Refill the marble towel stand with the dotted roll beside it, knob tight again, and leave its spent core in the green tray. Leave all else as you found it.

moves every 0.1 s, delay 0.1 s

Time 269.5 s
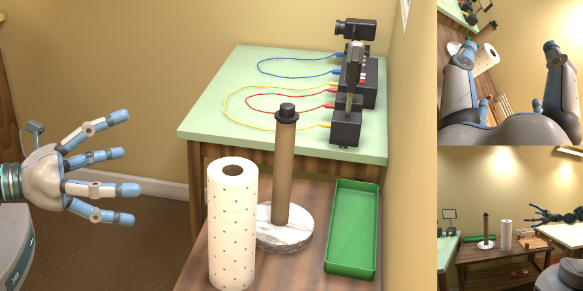C530 R461615434595507530531479407160t500407658i593500658m500593658r407500658e341571414

hold
R500497500
R500491500e500491500
R500482500e500482500
R500476500e499478500
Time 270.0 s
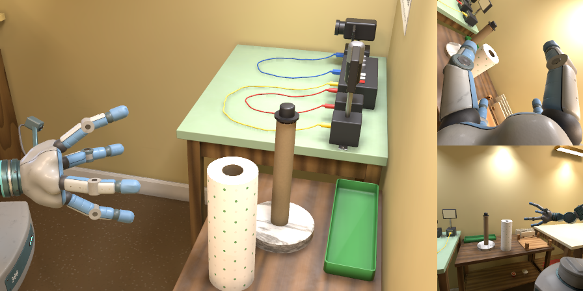C530 R461612434595507530530479407160t500407658i593500658m500593658r407500658e340570414

R500475500e497479501
R500476500e498479501
R500478500e500479500
R500483501e503478499
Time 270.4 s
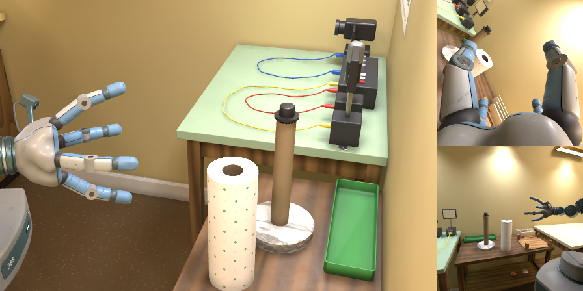C530 R461602434595507530530479407160t500407658i593500658m500593658r407500658e339561414

R500491500e505483498
hold
hold
hold
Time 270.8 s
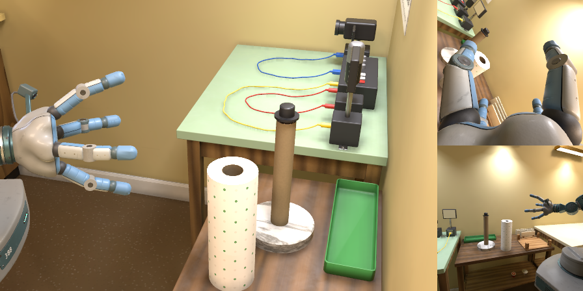C530 R461599434595507530531479407160t500407658i593500658m500593658r407500658e341554414

R500499500
hold
B502500505
B506500516
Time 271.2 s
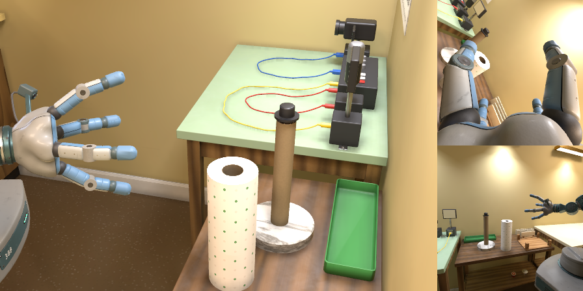C530 R461599434595507530531479407160t500407658i593500658m500593658r407500658e341555414

B511500531
R501500501 B515501545
R501500501 B519501557
R501500501 B522501564
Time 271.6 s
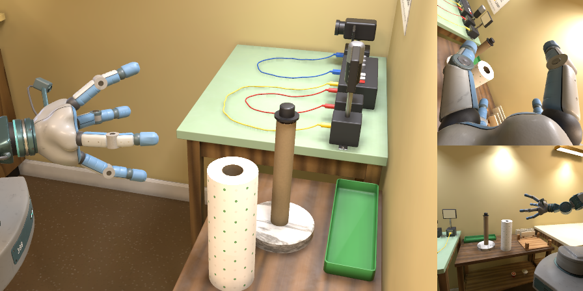C530 R467598446591507540540479411160t500407658i593500658m500593658r407500658e348555413

B524502569
R500500501 B525502572
B525502569
B524501564
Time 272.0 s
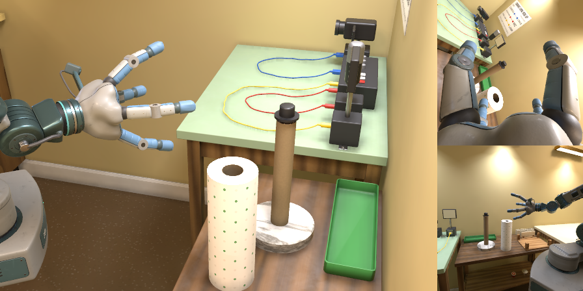C530 R475599472581507558559480422160t500407658i593500658m500593658r407500658e365555414

B521501558
B517501550
B513501538
B509500523
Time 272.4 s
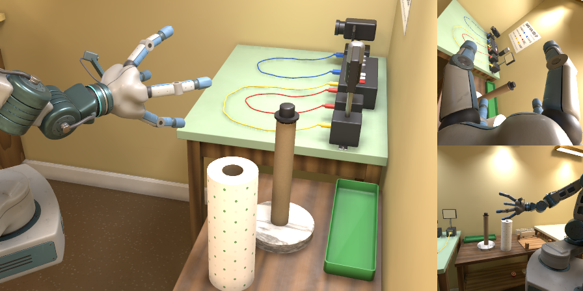C530 R478599493570507571571480433160t500407658i593500658m500593658r407500658e380555418

R500500499 B504500509
hold
hold
hold
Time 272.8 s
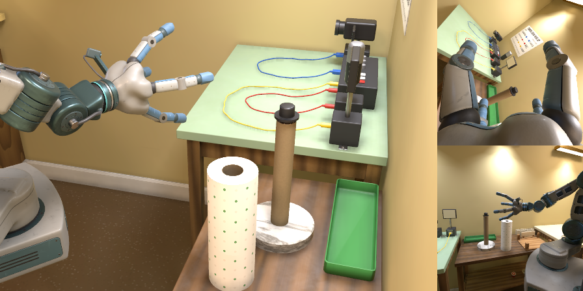C530 R478599497568507573573479434160t500407658i593500658m500593658r407500658e384555419

hold
R512496501503500505500t500512500i488500500m500488500r512500500
R525491502505500510500
R540487503508500516500t500511499i489500499m500489499r511500499
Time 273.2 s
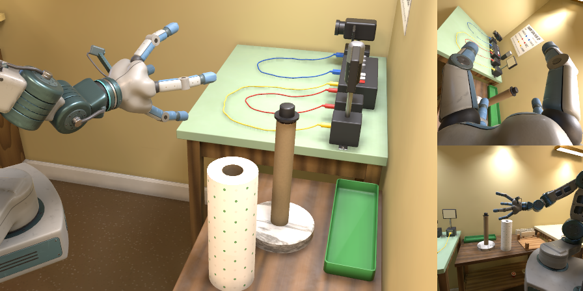C530 R481598497568508573574485434155t500413658i587500658m500587658r413500658e385555420

R550484504509501520500t500510499i490500499m500490499r510500499
R557482505510502523500t500512500i489500500m500489500r511500500
R560482506509504525500t500513500i488500500m500488500r512500500
R562483507508506526500t500513500i488500500m500488500r512500500
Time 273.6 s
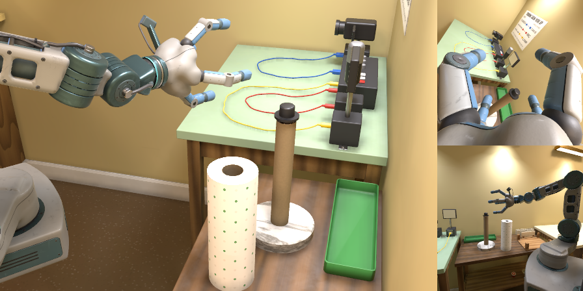C530 R503591499564518574572516433127t500428657i574500658m500574658r426500658e399555422

R562484509505509527500t500512500i488500500m500488500r512500500
R560488512501513527500t500512500i488500500m500488500r512500500
R556491515497517525500t500512500i488500500m500488500r512500500
R545498515492520523500t500512500i488500500m500488500r512500500
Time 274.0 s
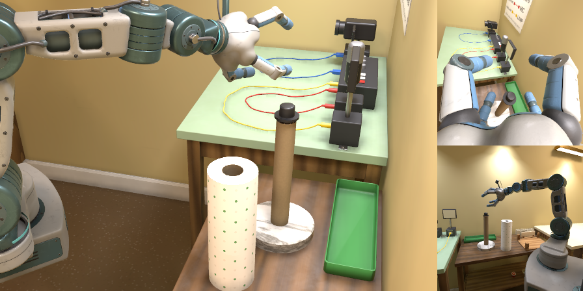C530 R528586503563540566550545426097t500444657i560500658m500560658r440500658e420556428

R533504513490521523500t500512500i488500500m500488500r512500500e544510535
R521509509490521525500t500511500i488500500m500488500r512500500e542510538
R512513505492522527500t500505500i488500500m500488500r512500500e543510541
R507517503493522528500t500504500i495500500m500495500r505500500
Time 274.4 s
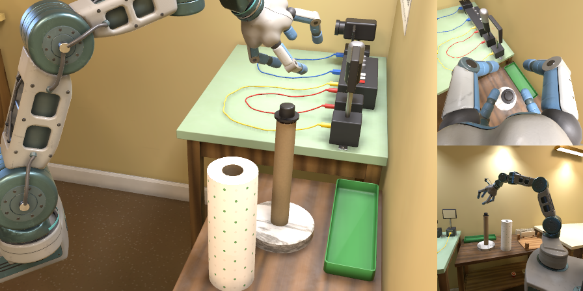C530 R541589506558570541509545411069t500458657i546500658m500546658r454500658e440560442

R503519500493522529500t500501500
R499519497493522528500t500506499i493500498m500493498r507500498
R498520497493522526500t500501500i499500500m500499500r501500500
R495519496493521524500t500505499i491500498m500491498r509500498e529505545
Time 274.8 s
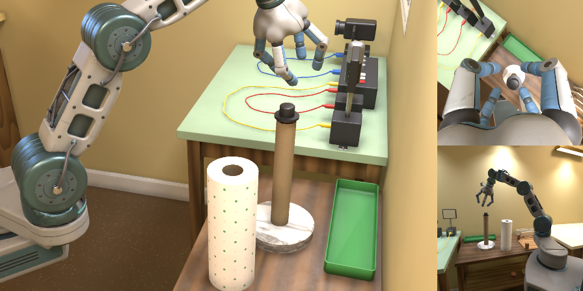C530 R541598505534592519464531412058t500462657i540500657m500540657r460500657e459565459

R495518496493519522500t500498501i501500501m500501501r499500501e526505542
R495517495492517520500
R495514494492514516500i503500501m500503501r497500501
R496510495494511511500t500499500
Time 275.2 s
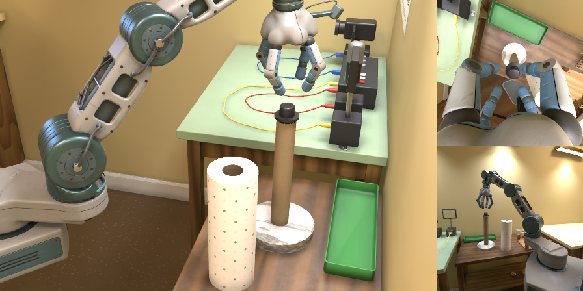C530 R538605503507600504436508424058t500461658i539500657m500539657r461500657e471570475

R497506498497506506500
hold
hold
hold
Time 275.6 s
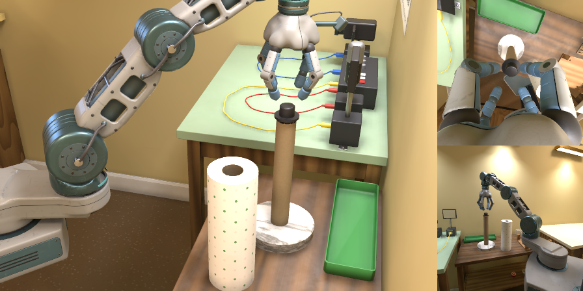C530 R537607502500600501430500429059t500461658i539500658m500539658r461500658e476574480

hold
R501507499t500505500i495500500m500495500r505500500
R502514498e492492496
R502517497t500505500i495500500m500495500r505500500
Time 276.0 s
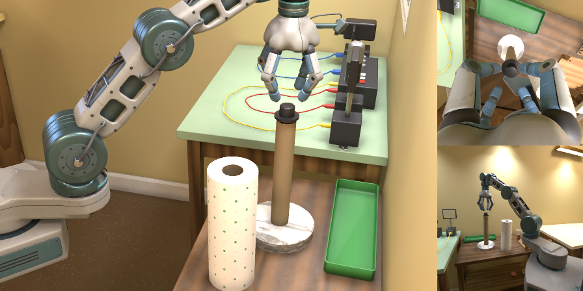C530 R537609501500600500430500429055t500463658i537500658m500537658r463500658e476573479

R501517500t500502499i497500499m500497499r503500499
R500516500t500507498i490500497m500490497r510500497
R500514499t500503499i496500499m500496499r504500499
R500508500t500506498i490500497m500490497r510500497
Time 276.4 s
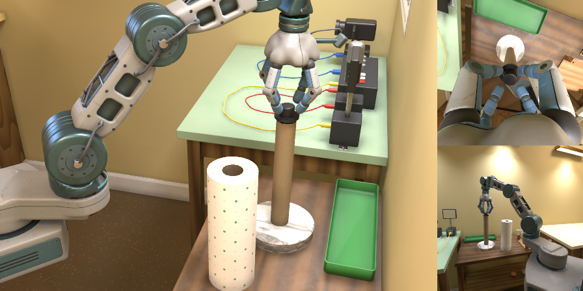C530 R538616501500600500430500429042t500469656i530500656m500530656r470500656e473571477

Rt500497502i504500502m500504502r496500502
R500500500t500497502
Rt500502501i500500502m500500502r500500502
Rt500505500
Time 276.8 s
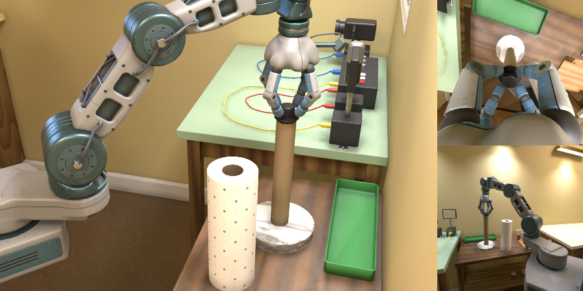C530 R538618501500600500430500429044t500468658i531500657m500531657r469500657e472570477

Rt500506500i495500500m500495500r505500500
Rt500505500i495500500m500495500r505500500
Rt500505500i495500500m500495500r505500500
Rt500505500i495500500m500495500r505500500
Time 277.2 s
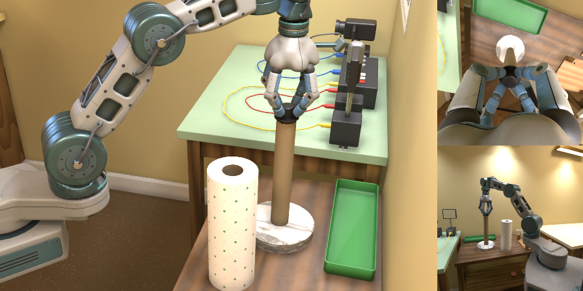C530 R538618501500600500430500429031t500475658i525500657m500525658r474500658e472570477

Rt500500499i495500500m500500499r500500499
Rt500503498i496500498m500495498r505500498
Rt500509496i488500494m500487494r514500494
Rt500511496i486500493m500483493r517500493
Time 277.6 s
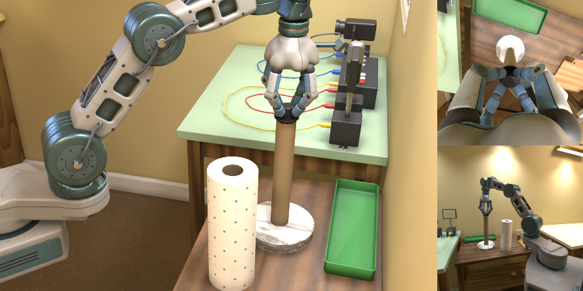C530 R538618501500600500430500429029t500477657i523500658m500524657r475500658e472570477

Ri486500493
hold
Rm500485493
hold
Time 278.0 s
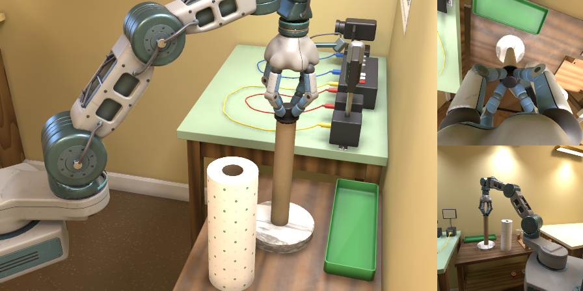C530 R538618501500600500430500429027t500478657i522500657m500523657r476500657e472570477

hold
R500500500500496500500
R500500500500489500500
R500500501499470500500i485500493m500484493r517500493
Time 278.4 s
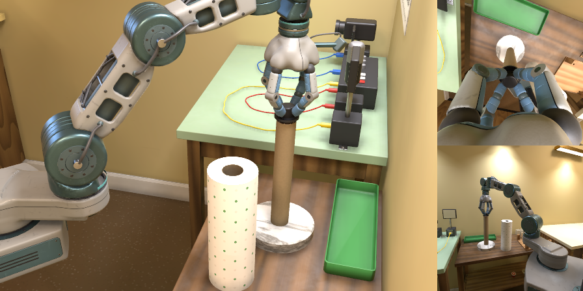C530 R538618501500600500433500426027t500478657i522500657m500523657r476500657e472570477

R500500501499451500500t500511495i483500492m500482491r519500491
R499500501500441500500t500513494i481500490m500479490r521500490
R499500500501439500500i480500490m500478489r522500489e502504495
R499500500500439500500
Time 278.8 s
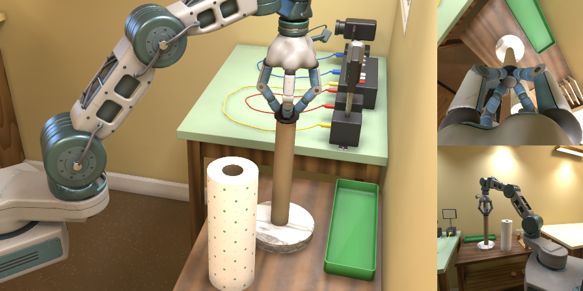C530 R538618501500600500485500401026t500478657i522500657m500523657r477500657e473571476

R499500501500439500500
R499500501500439500500
R499500500500439500500
R499500500500439500500e504506496
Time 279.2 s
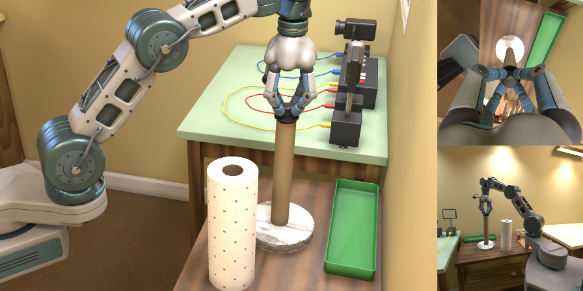C530 R538618501500600500576500435026t500478657i522500657m500523657r477500657e473572474

R499500500500439501500
R499499500500439501500
R499499500500440500500
R499500499500440500500
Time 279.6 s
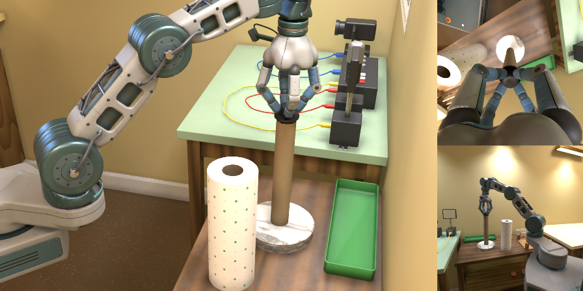C530 R537618501500600500598500518026t500478657i522500657m500523657r477500657e475574473

R499500499500439500500e502505497
R499500499500439500500
R499500499500440500500
R499499499500440500500
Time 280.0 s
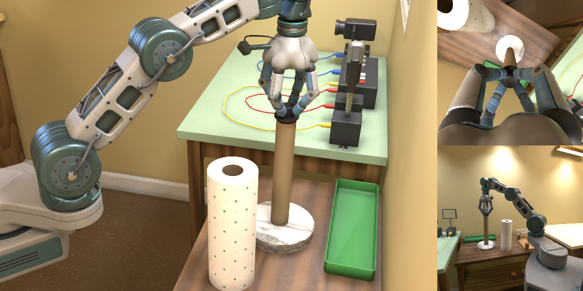C530 R537618501500600500547500588026t500478657i522500657m500523657r477500657e475576472

R500499499500439500500e503506499
R500500499500439500500
R500500499499440500500
R500499500499440500500
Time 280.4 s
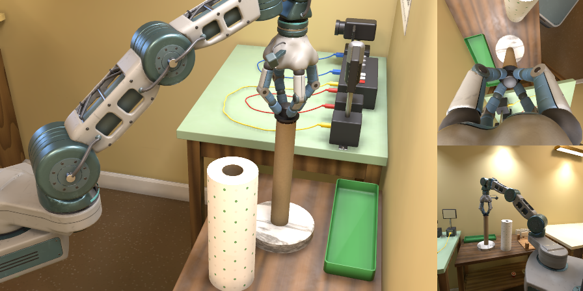C530 R537618501500600500461500592026t500478657i522500657m500523657r477500657e476577472

R500499500500443500500e503505500
R500500500500464500500
R500500499500487500500
R500500500500498500500
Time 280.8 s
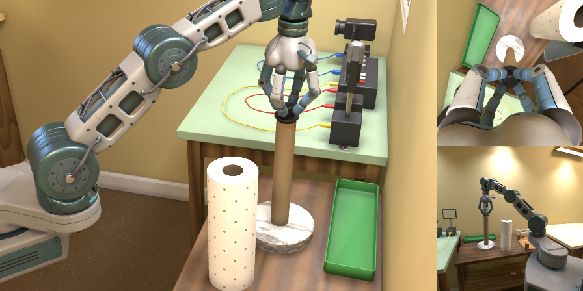C530 R538618501500600500413500550026t500478657i522500657m500523657r477500657e477579472

hold
Rt500510495i485500492m499484492r517500492
R500500500500502500500t500503499i495500498m500494498r506500498
R500500500500505500500t500499500i501500500m500501500r499500500
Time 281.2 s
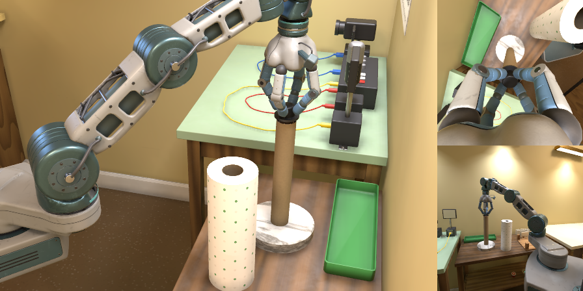C530 R538618501500600500413500550026t500478657i522500657m500523657r477500657e477579472

R500500500500511500500t500497500i503500500m500503500r497500500
R500500500500519500500t500495500i505500500m500505500r495500500
R500500500500535500500t500492500i508500500m500507500r493500500
R499500500500550500500t500494500i506500500m500505500r495500500
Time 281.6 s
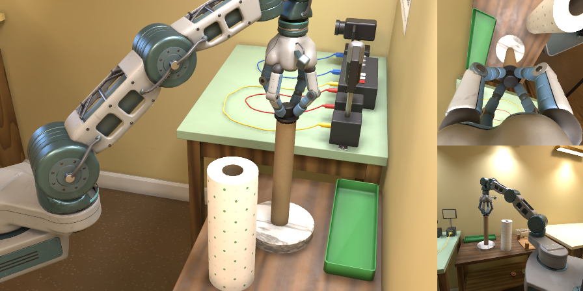C530 R538618501500600500427500568035t500473657i526500657m500527658r472500658e477579472

R499500500500557500500t500497500e500498501
R500500501500559500500
R500500500500559500500
R500499500500559500500
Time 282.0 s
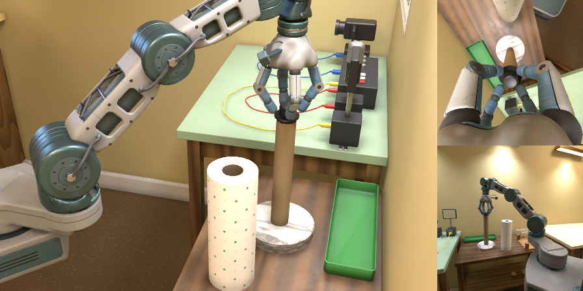C530 R537618501500600500490500599043t500469657i531500657m500531658r469500658e476577472

R500499500500559500500
R500500501500560500500e500499501
R500500501500560500500
R500500499501559500500
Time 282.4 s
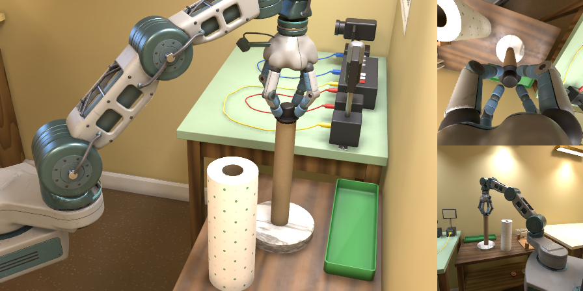C530 R537617501500600500570500571043t500469657i531500657m500531658r469500658e475575473

R500500500501559500500
R500500500500559500500
R500500500500559500500e499498501
R500500500500559500500
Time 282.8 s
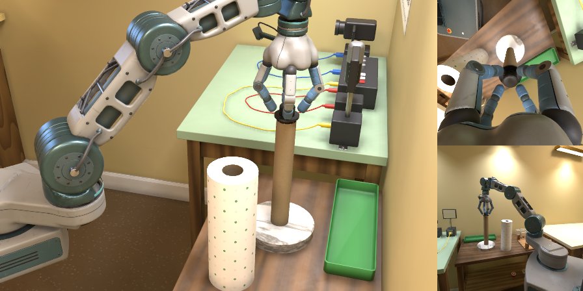C530 R537617501500600500598500482043t500469657i531500657m500531658r469500658e474573474

R500500499500559500500
R500500501500559500500
R500499501500559500500
R500499500500559500500e498497501
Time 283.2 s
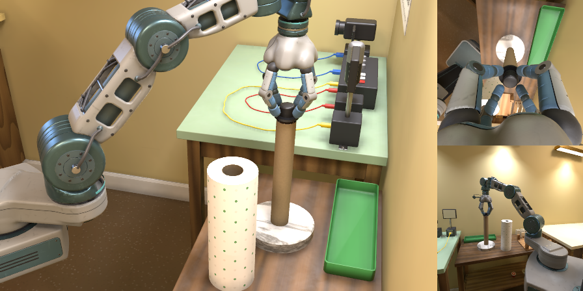C530 R537618501500600500549500413043t500469657i531500657m500531658r469500658e473572475

R499500499500559500500
R500500499500559500500t500504500i495500500m500495500r506500500
R500500500500559500500
R500500501500555500500t500504500m500495500r506500500e498498503
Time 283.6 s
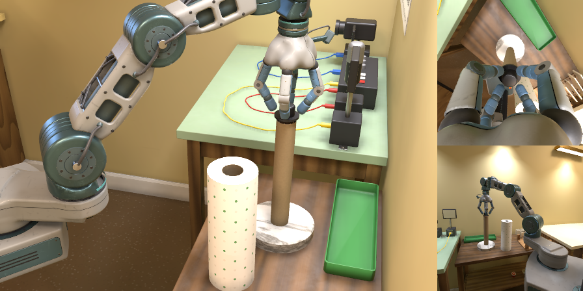C530 R537617501500600500465500406039t500471657i529500657m500529658r471500658e472570476

R500500500499531500500t500504500i495500500m500495500r506500500
R500499499499502499500t500504500i495500500m500495500r506500500
R500500500500472500500t500504500i495500500m500495500r506500500
R499500500500451500500t500499500i501500500m500498500r501500499
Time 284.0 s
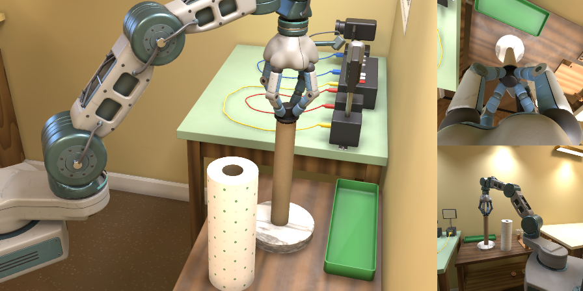C530 R537617501500600500439500421030t500475657i524500658m500524658r476500658e472570476

R500500500500441500500t500505498i491500496m500492496r509500495e503504495
R500500500500439500500t500510495i483500492m500484492r517500491
R500500500500439500500t500514493i477500488m500479488r522500488
R500500500500439500500m500480489
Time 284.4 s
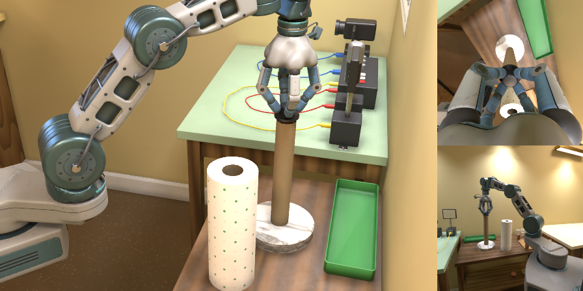C530 R537617501500600500519500402027t500477657i524500657m500522657r478500657e473571475

R500499500500439500500e504506498
R500499501500440501500t500512495r521500490
R499499500500440501500
R499499501500439500500
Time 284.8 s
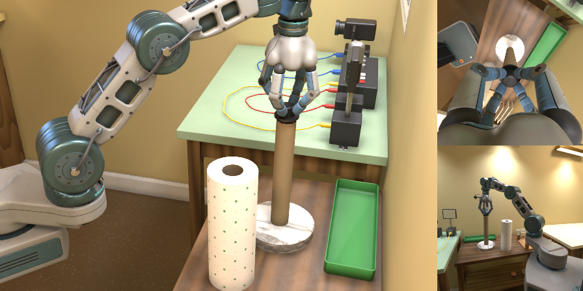C530 R538617501500600500588500453026t500477656i523500657m500522657r478500657e474573474

R499499500500439500500e503505497
R499499500500439500500
R499499500500439500500
R499499500500439500500
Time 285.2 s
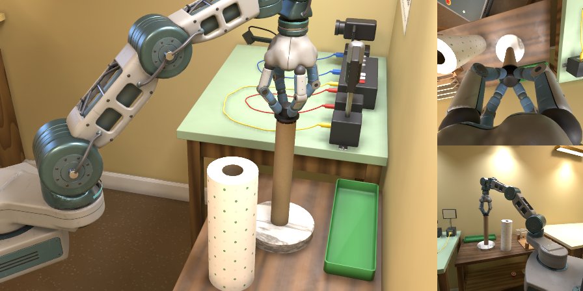C530 R538617501500600500592499540026t500477656i523500657m500522657r478500657e475574473

R499499500499440501500e504506501
R498499500499440500500
R498499500500439500500e502505499
R498499499500439500500
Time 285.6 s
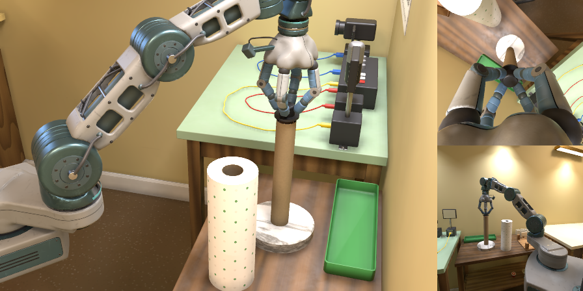C530 R538617501500600500527500596026t500477657i523500657m500522657r478500657e475576473

R499500500500439500500
R499499499500439500500
R499499499499440500500e504506500
R499499499499444500500
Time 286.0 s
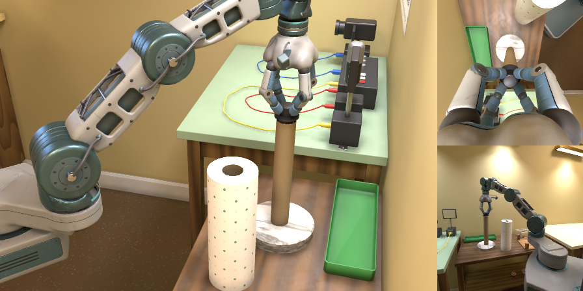C530 R538617501500600501451500587026t500477657i523500657m500522657r478500657e476577472

R499499499500464500500
hold
R500500499500498500500
hold
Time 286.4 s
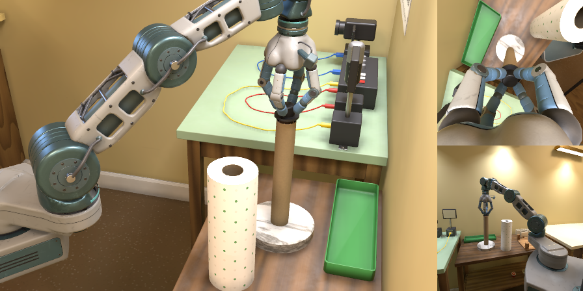C530 R537617501500600500413500549026t500477657i523500657m500522657r478500657e477579472

Rm501480490
Rt500509496i483500492m501485493r516500492
R499499499500502500500t500503499i494500498m500495498r506500498
R500499499500505500500t500499500i501500500m500501500r499500500
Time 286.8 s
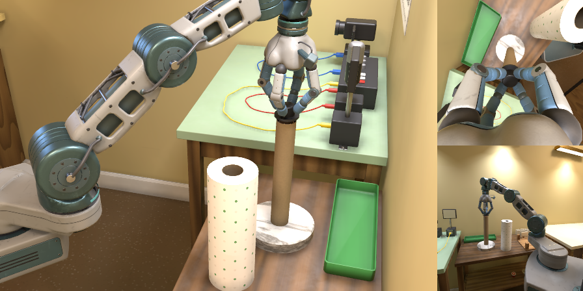C530 R537617501500600500413500549026t500477657i523500657m500522657r478500657e477579472

R500500499500511500500t500497500i503500500m500503500r497500500
R500500500500519500500t500495500i505500500m500505500r495500500
R500500500500535500500t500493500i507500500m500507500r492500499
R501500501500550500500t500496500i505500500r493500499e501500501
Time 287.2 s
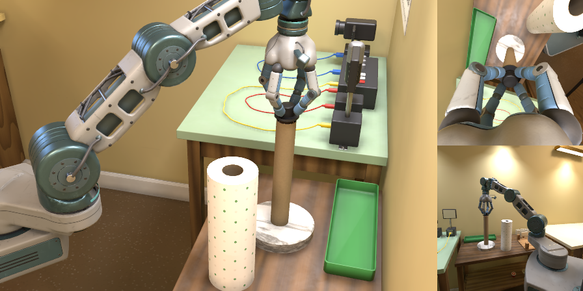C530 R537617501500600500426500567035t500472657i527500657m500526657r474500658e476578472

R500500501500558500500r496500500
R500500500500560501500r499500500
R500500500500559501500
R501500501500559500500t500500501e500498502
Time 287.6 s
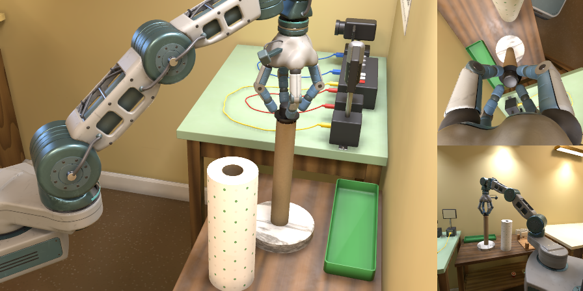C530 R538617501500600500501500600043t500469657i531500657m500531657r468500657e476577473

R501500500500559500500
R500500500500559500500
R500500501500559500500e498497501
R500499500500559500500
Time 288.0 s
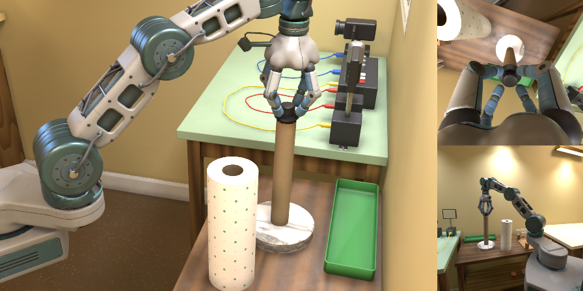C530 R538617501500600500577500564043t500469658i531500657m500531657r468500657e476576473

R500499499500560500500
R500500500500560500500
R500500501500559500500e497497501
R500500500500559500500
